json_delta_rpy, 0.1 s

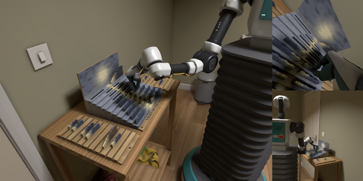R 469 -362 932, -23 -19 -96, 43 -90 7, 0, tips 16 37 125, 16 52 126, 7 45 65, -10 42 58, -22 41 52. Base. Camera 853 284 1354, -44 -73 -52, -84 54 -6

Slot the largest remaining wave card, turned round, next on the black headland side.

{"arm": {"position": {"x": -0.6, "y": -0.2, "z": -1.9}, "rotation": {"roll": 0.9, "pitch": -1.4, "yaw": 0.0}}}
